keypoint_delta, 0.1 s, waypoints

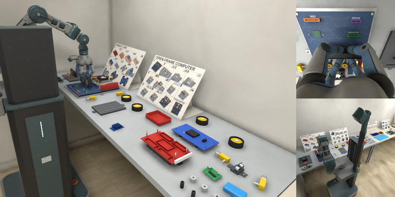R -416 476 1480, 1 100 2, 14 -2 99, 23, tips 0 -21 155, 21 0 157, 0 21 156, -21 0 156. Base. Camera 558, 2 39 92, 100 -5 0

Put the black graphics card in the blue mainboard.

R500504501500500512496502484t500526485i457500467m501459468r541500468 B501500499
